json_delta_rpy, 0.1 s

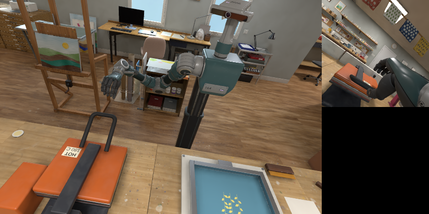R 234 -532 310, 70 -1 -71, 71 0 70, 57, tips 15 11 125, 21 83 125, 4 83 125, -13 83 122, -27 86 109. Camera 932 -268 836, -79 0 -62, -10 99 13

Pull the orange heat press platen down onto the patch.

{"done": true}
